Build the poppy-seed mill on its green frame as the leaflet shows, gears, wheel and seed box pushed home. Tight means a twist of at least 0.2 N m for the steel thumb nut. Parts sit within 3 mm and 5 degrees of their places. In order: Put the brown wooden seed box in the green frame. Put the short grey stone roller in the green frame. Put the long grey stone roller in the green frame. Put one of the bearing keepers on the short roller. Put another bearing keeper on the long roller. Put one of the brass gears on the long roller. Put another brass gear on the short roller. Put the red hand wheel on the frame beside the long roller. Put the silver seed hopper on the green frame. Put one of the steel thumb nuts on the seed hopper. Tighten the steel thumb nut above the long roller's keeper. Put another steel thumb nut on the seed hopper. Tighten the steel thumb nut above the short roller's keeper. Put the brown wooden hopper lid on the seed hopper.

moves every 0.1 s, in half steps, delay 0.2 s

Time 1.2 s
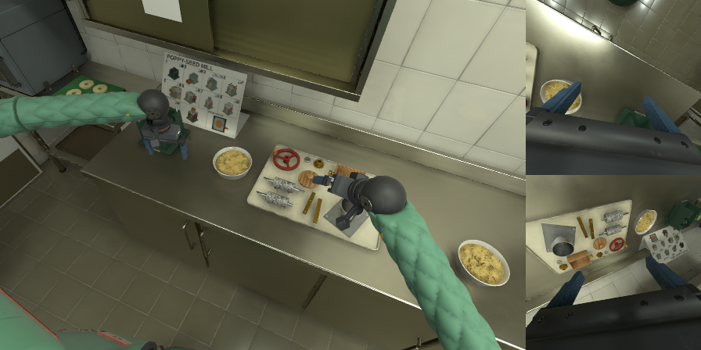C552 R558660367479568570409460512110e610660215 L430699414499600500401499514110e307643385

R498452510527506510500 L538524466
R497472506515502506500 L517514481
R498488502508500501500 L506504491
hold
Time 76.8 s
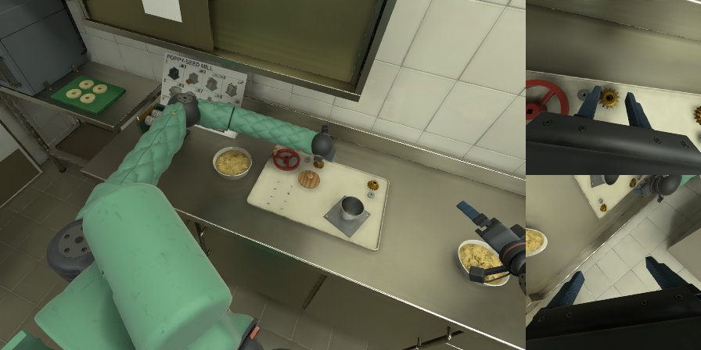C552 R637650335511550586422451538110e624661167 L576737461525582551590500456044e438666442

L496496499
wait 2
L498502500500498500500
L498514500500494498500
L498528500500490498500
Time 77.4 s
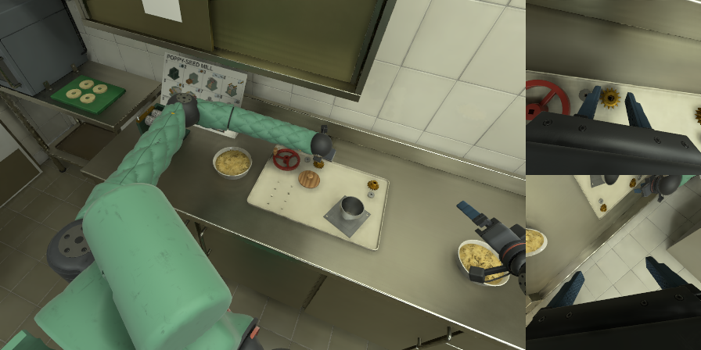C552 R637650335511550586422451538110e624661167 L575737461525582551590500456044e437667442

L496536501502490500500
L496534501502494500500
L498524500500496500460
L498510500500498500460
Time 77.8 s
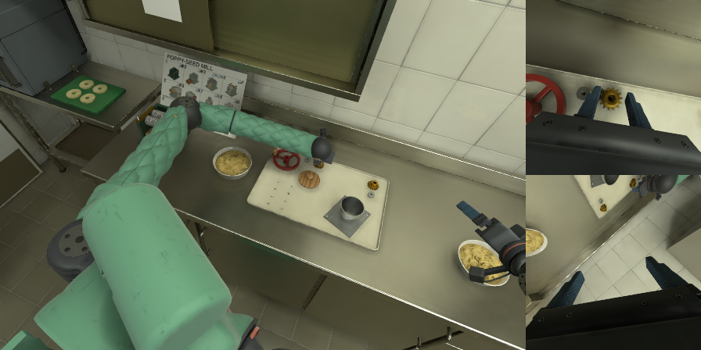C552 R637650335511550586422451538110e624661168 L575744461522582553592500462044e439671442

L498504498500500500460
L496500497500502500473
hold
L498500500500500500500
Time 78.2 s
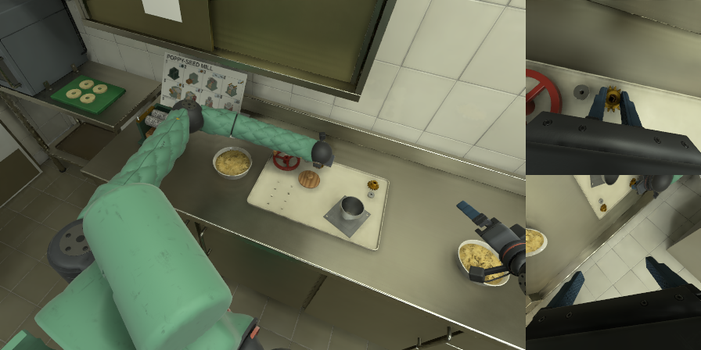C552 R637650335511550586422451538110e624661167 L575746461521582553593500463024e440672441

hold
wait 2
L496492499
L494482501
L481464503499498496500
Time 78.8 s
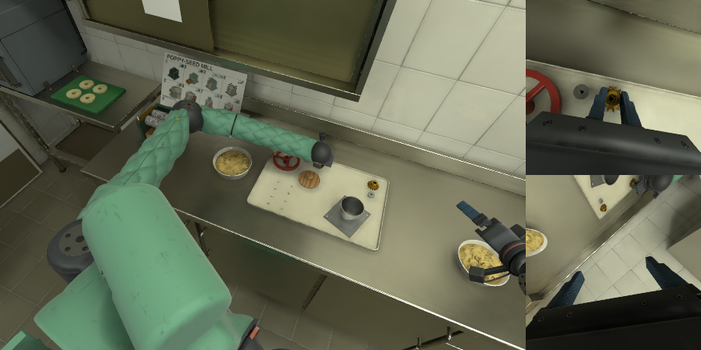C552 R637650335511550586422451538110e624661168 L575746461522582553593500462024e440672441

L463450504495496491500
L434442510490492486500
L409442514487488482500e401490512
L390444517483486477500e379494509
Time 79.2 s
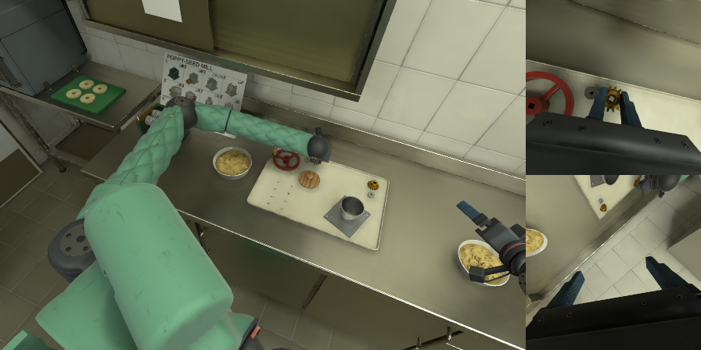C552 R637650335511550586422451538110e624661167 L568738463524583551594494466024e429670443

L379446519482484475500e366498503
L379452519479484476500e367504495
L379450521479484476500e362498488
L381452519479486478500
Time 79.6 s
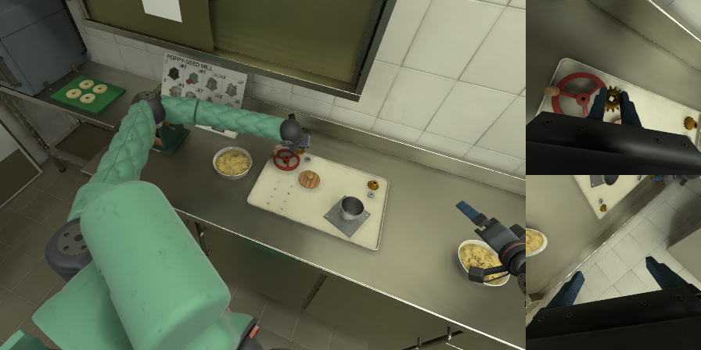C552 R637650335511550586422451538110e623661167 L544727467533584543594474478024e399668444

L375452520479484478500
L373454520477484478500e368502463
Re505490507 L373458520475484478500e373496457
L375460520475484478500e380496452
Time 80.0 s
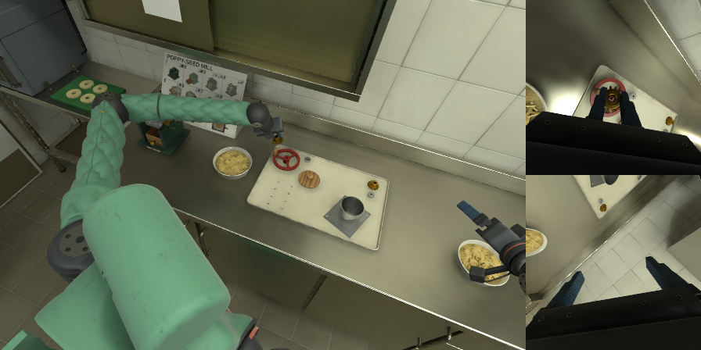C552 R637650335511550586422451538110e624661167 L518718471542584535590457495024e369668438

L375466520475484480500e385500447
L373464520475484482500e388494441
L371466520473484481500e398494439
L369470521473484481500e399496433
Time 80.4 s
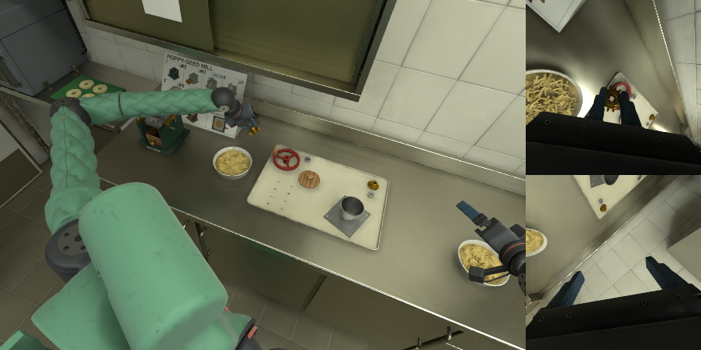C552 R637650335511550586422451538110e624661167 L492710476551582525582445514024e343666427

L371470522473486481500e413496435
L369474521470486483500e417492434
L371478520470486485500
L369480521470484485500
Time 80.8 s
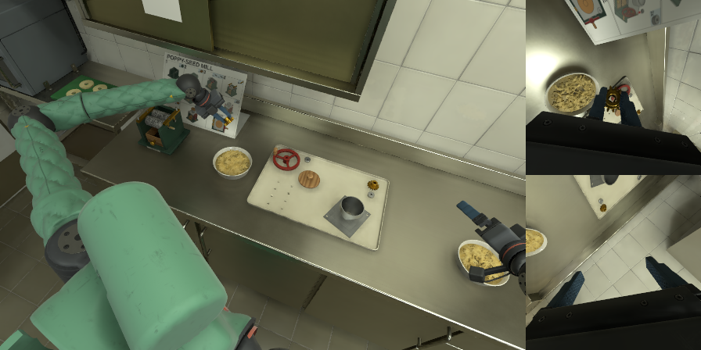C552 R637650335511550586422451538110e624661167 L465704480559579514572440534024e321664412

L373484520470486487500
L371484520470486487500
L371486520468486487500
L369488519467486489500
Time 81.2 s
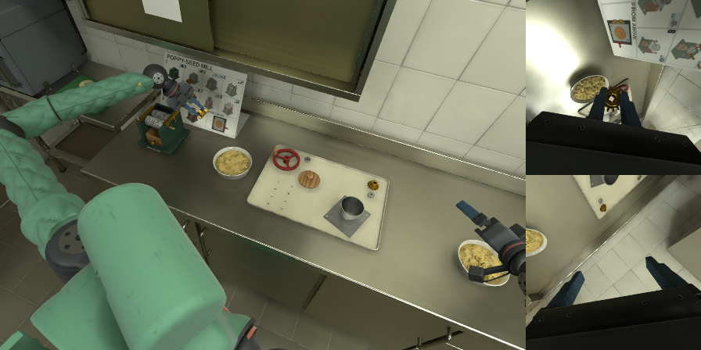C552 R637650335511550586422451538110e624662168 L438701485566575504561443555024e308663398

L374492518467488491500
L374494518467488491500
L371498520467488491500
L371500520467490493500
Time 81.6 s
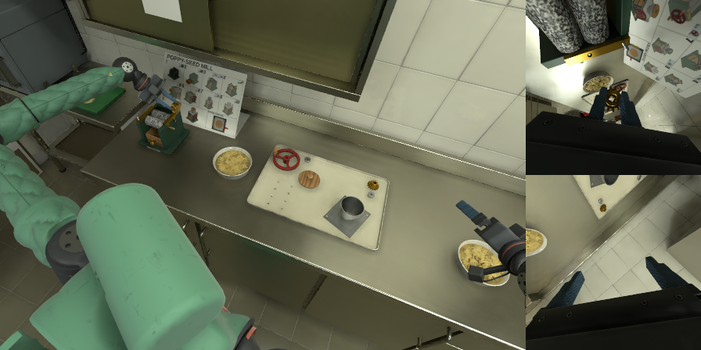C552 R636650335511550586422451538110e624662168 L410700490572569493550455573024e300661388

L374502518467490493500
L374508518464490494500
L384514516468492495500
L403526513472494498500
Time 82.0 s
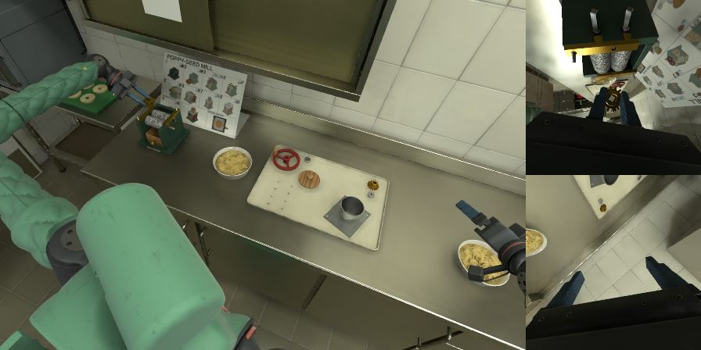C552 R636650335511550586422451538110e624662168 L382701494577561483542472587024e298661385

L421540510478494498500
L446550508484496499500
L467552503490498498500
L488546498494500499500
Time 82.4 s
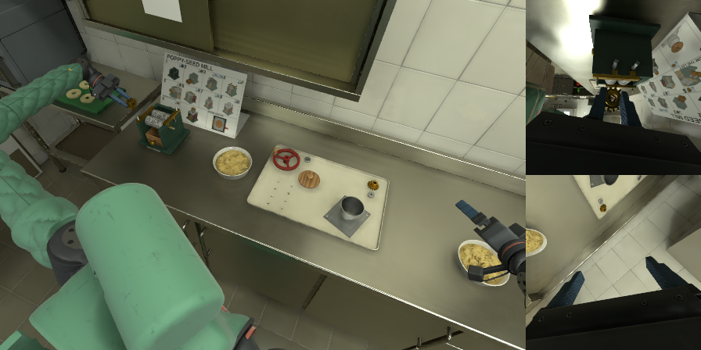C552 R636650335511550586422451538110e624662168 L364709497579556476537486592024e299662387

L499536496
L505522497
L505510497
L503500496
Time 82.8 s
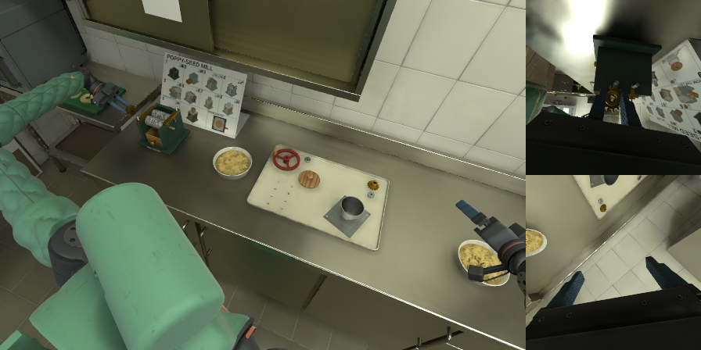C552 R636650335511550586422451538110e624662168 L363718497579555475537489592024e300664388

hold
L500496498
hold
hold
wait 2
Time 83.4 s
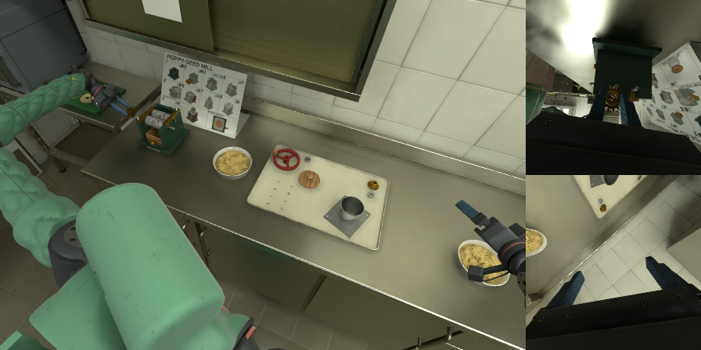C552 R636650335511550586422451538110e624662168 L363719497579555475537489592024e300664389

hold
L503494494
L505494493
hold
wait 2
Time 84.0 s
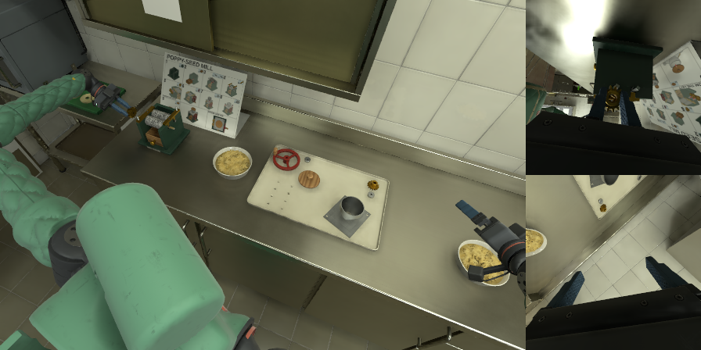C552 R636650335511550586422451538110e624662168 L364718497579555475537489592024e300664388

L502504502496500501500
L503516505489500504500
L509526508487500506500e523510536
L509528508487498506500
L509516506
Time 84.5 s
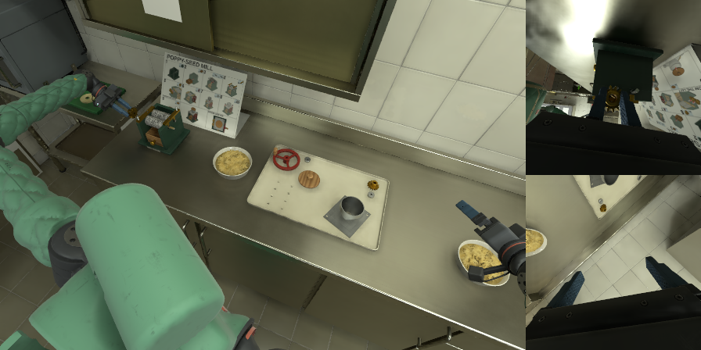C552 R636650335511550586422451538110e624662168 L364720498579555473537493592024e302665390

L507506497
L503496494500500500500
hold
hold
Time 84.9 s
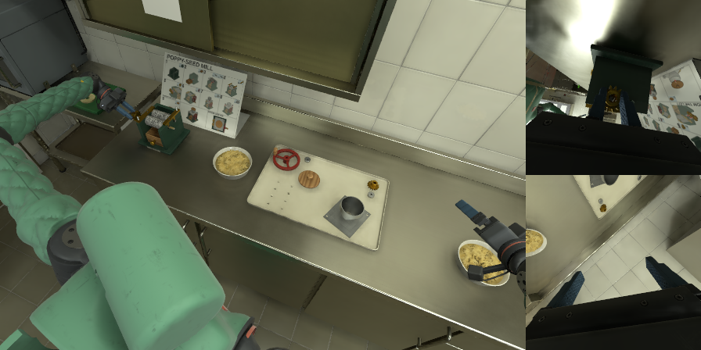C552 R636650335511550586422451538110e624661168 L366725499577556470537499593024e304666393

hold
hold
hold
L503496496
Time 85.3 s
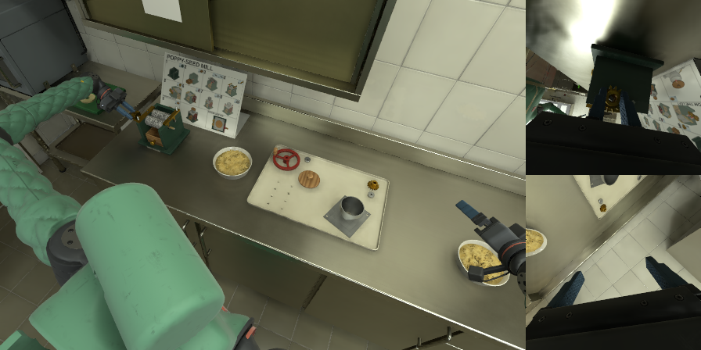C552 R636650335511550586422451538110e624661168 L366725499577556470537499593024e304666394

L507496495
L511496494
L511496494500502500500
L511496494
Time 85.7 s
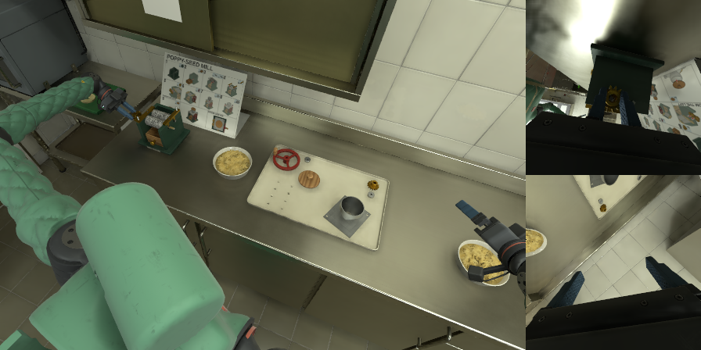C552 R636650335511550586422451538110e624661168 L367726499577556470537499593024e304666394

L511494494
L511494494
L511494492
L513496492
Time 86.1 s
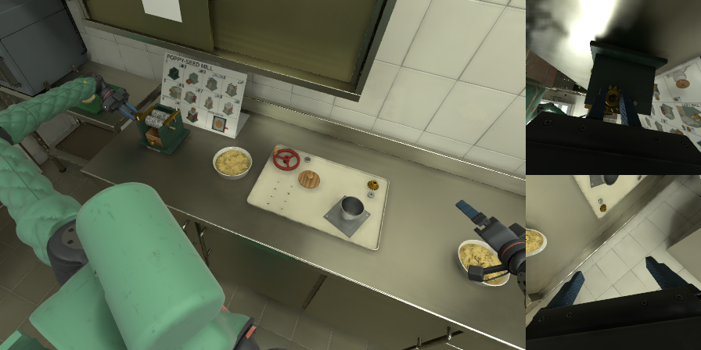C552 R636650335511550586422451538110e624661168 L369726498577556469538500593024e304666394

L511496494
L511494494
L511494494
L511494492
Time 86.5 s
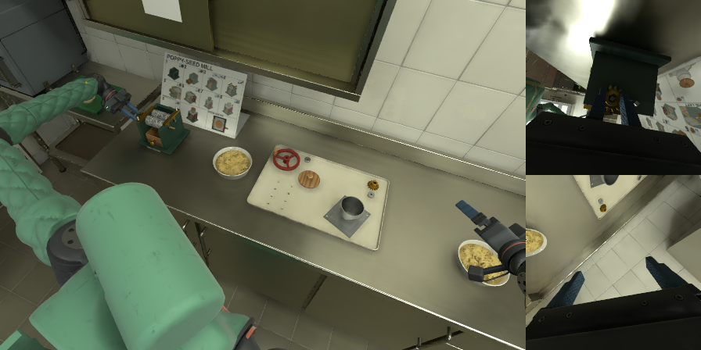C552 R636650335511550586422451538110e624661168 L371726497577556469538499593024e304666393

L511494492
L509494493
hold
hold
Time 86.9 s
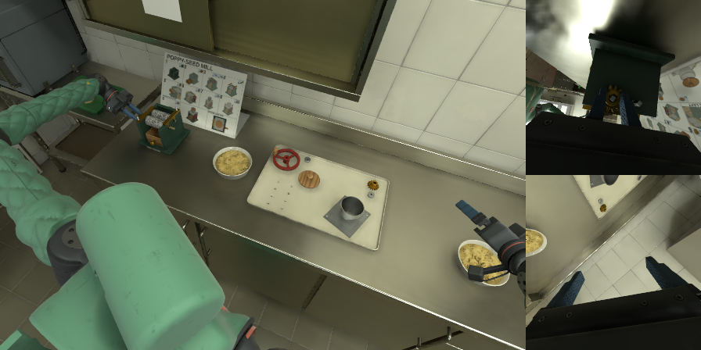C552 R636650335511550586422451538110e624661168 L373726496577556469537500593024e303665393

hold
L501494496500500500500
hold
hold
hold
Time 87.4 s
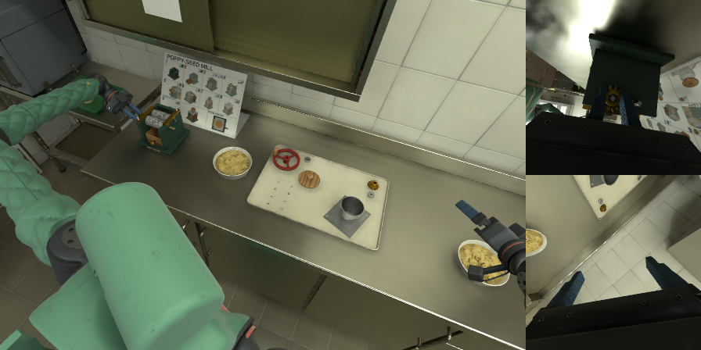C552 R636650335511550586422451538110e624661167 L373726496576557470537500593024e303665392

L500496498500500500500
hold
hold
hold
L501496496500500500514
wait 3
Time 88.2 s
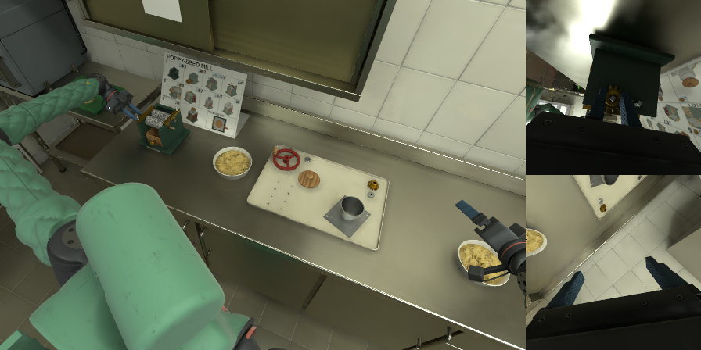C552 R636650335511550586422451538110e624661168 L373726496576557470537500593024e303665393

L500496498
L496494501500500498500
L491492503
L481476505
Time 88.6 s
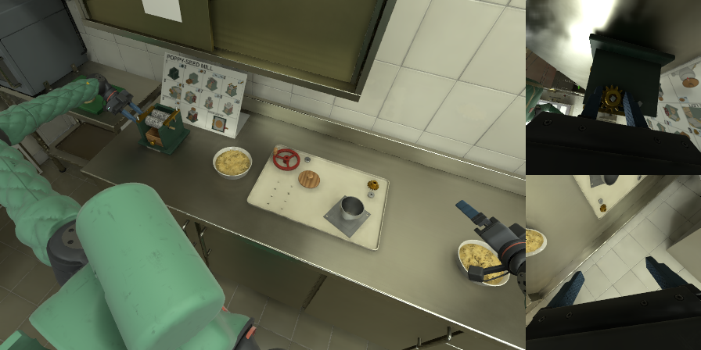C552 R636650335511550586422451538110e624661168 L373725496577556469537500593038e304665393

L474456508
L485430504
L507412497502502500500
L538416490508502503500
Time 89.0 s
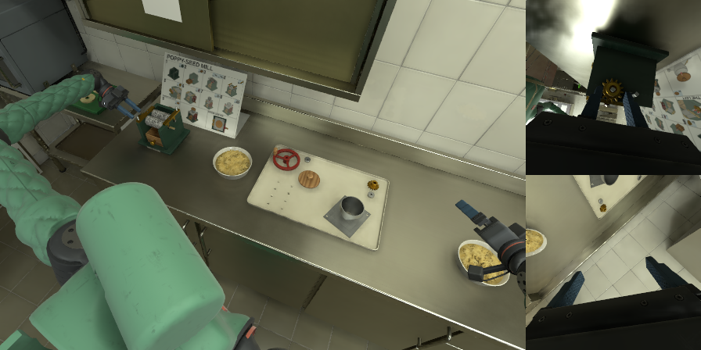C552 R636650335511550586422451538110e624661168 L369717498577556470537500593038e303664392

L563436484513502506500
L589458478517502507500
L606476472519502507506
L619490468521504507500
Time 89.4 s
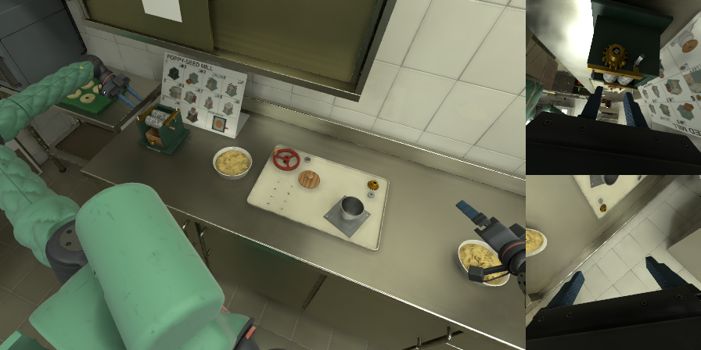C552 R636650335511550586422451538110e624661168 L381704495574562474539493592038e301662390

L627496468523504508500
L627500468523504510500
L629502466523504510500
L629502468523504510500
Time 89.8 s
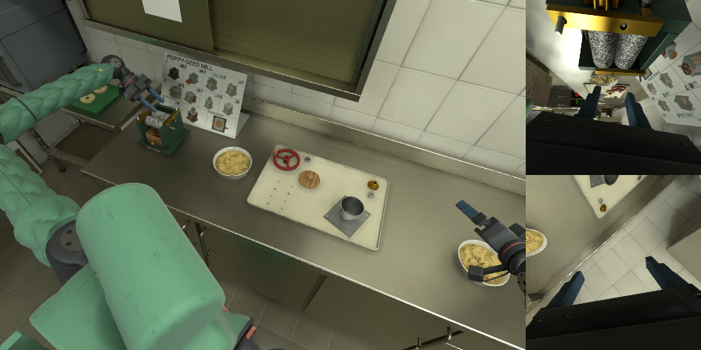C552 R636650335511550586422451538110e624661168 L408703489569570482542481589044e302662391

L629502468522506512500e535504546
L625504467522506512500e542502551
L629502468522506512500
L627506468522506512500
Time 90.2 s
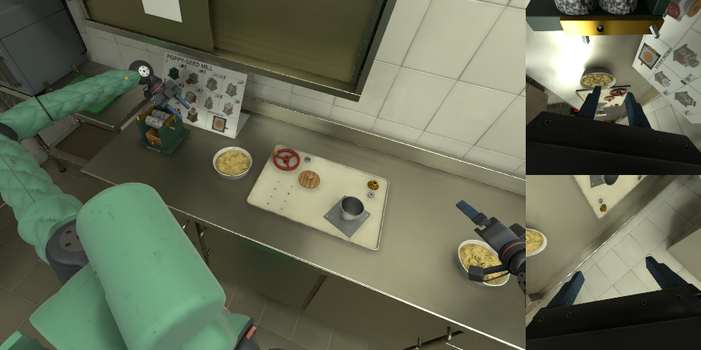C552 R637650335511550586422451538110e624661168 L435705482562578492548470583044e309663399

L624504469522506514500
L625508467520506513500
L625508467520506513500e586502573
L629508468520508513500e599498577
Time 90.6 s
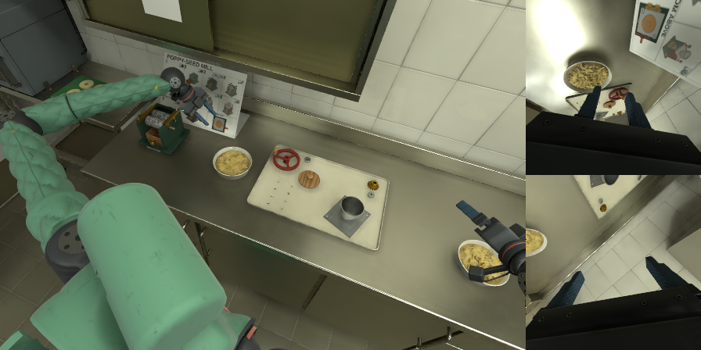C552 R637650335511550586422451538110e624661168 L462707476554584502555463575044e322665412

L629506468520508515500
L627510468520506515500
L619510468518506515500
L572506479513504508500
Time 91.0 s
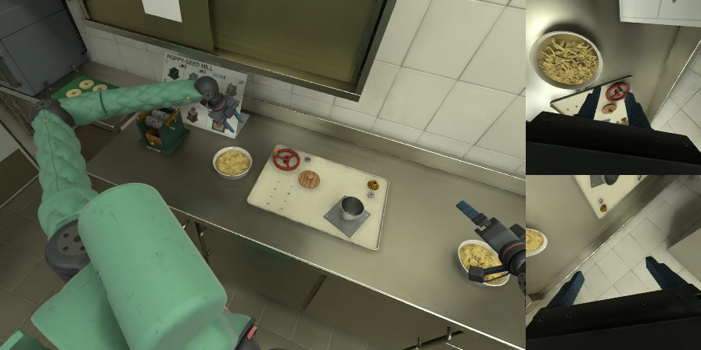C552 R637650335511550586422451538110e624661168 L490709469545589512563459566044e344665428

L526500492506502503500
hold
L492496499
hold
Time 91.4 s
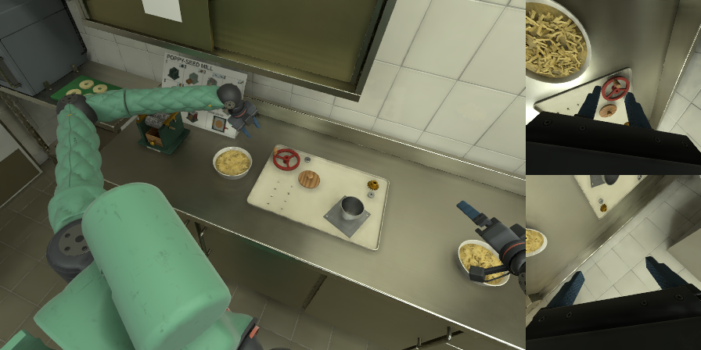C552 R637650335511550586422451538110e624661167 L500710466541590516566459562044e353665432

hold
L500500502
L495502503
hold
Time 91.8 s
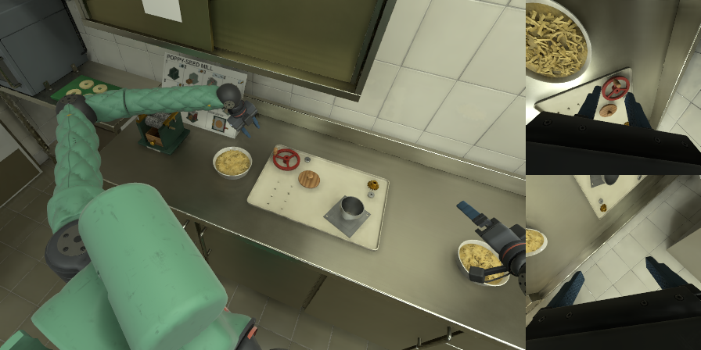C552 R637650335511550586422451538110e624661167 L500710466541590515566459562044e353665432

hold
hold
hold
L551504486507504507500e564492529
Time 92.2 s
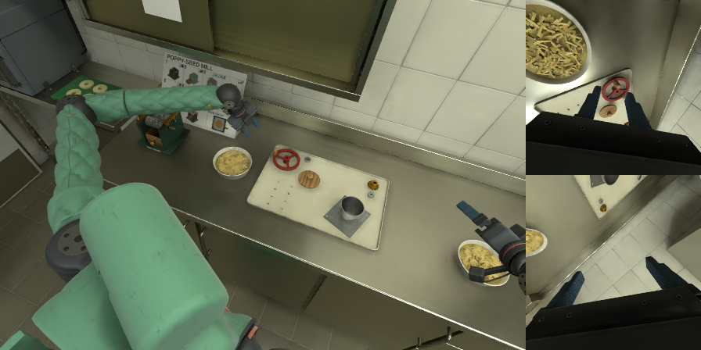C552 R637650335511550586422451538110e624661167 L500711467542590515566459562044e353665432

L603510474514506512500e620488550
Re507496509 L629514468518508517500
Re505490507 L624514469517508519500e651496543
L625508467518508517500e656498535
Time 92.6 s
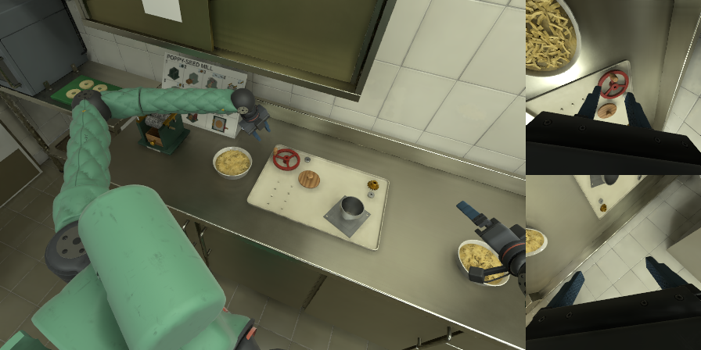C552 R637650335511550586422451539110e624663168 L517714463535591521572460557044e372663440

L619518468516508517500e658502525
L621514469516508517500e665494517
L623516467515508519500e669492507
L622516469515508519500e665490496
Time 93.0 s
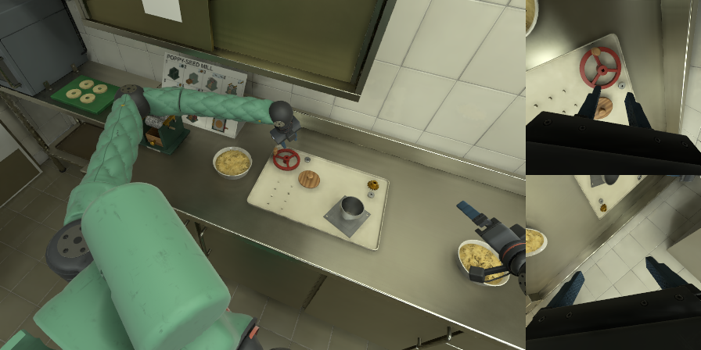C552 R637650335511550586422451538110e624661167 L544717456524592530580464547044e404661445

L621518469515508519500e664494486
L623518467515510519500e670496475
L621518467513508520500e670496463
L622518469513508520500
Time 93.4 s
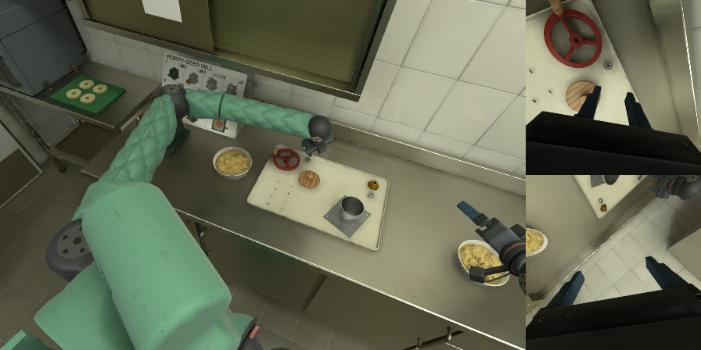C552 R637650335511550586422451538110e624661167 L571722449513591539588471538044e438659442

L621518469513508520500
L619518468513508520500
L619520468511508520500
L621522469511508520500
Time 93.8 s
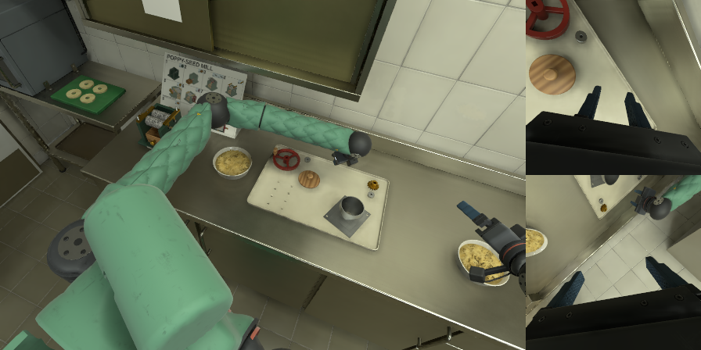C552 R637650335511550586422451538110e624662168 L594726443502589545593481532044e464658434

L614522470511508518500
L597520475510506516500
L578520480508506513500
L555518485505504509500
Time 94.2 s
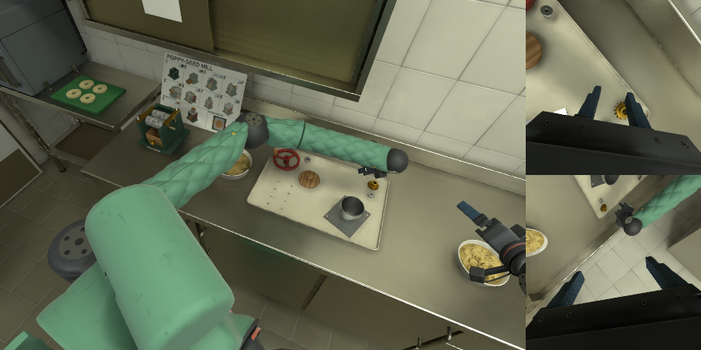C552 R637650335511550586422451538110e624662168 L622732436491584553597495526044e501662410

L536512490503502507500
L517508497
L502504498502502500500
hold
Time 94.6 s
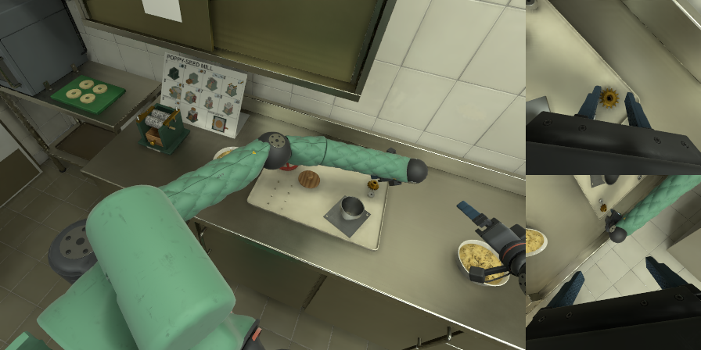C552 R637650335511550586422451538110e624662168 L632735434486583555597500524044e513666398

hold
hold
hold
hold
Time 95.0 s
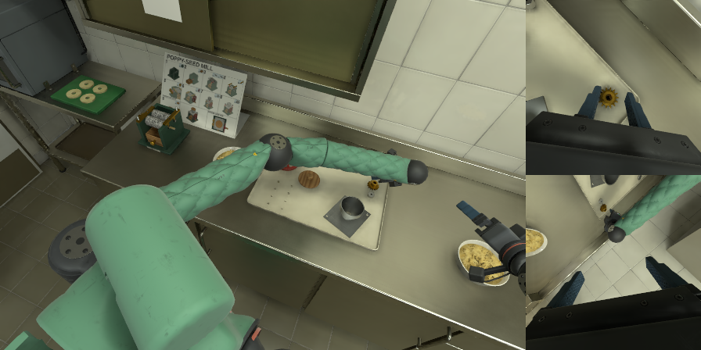C552 R637650335511550586422451538110e624662168 L632736434487582555597500523044e513666398

hold
L494496499
hold
hold
hold
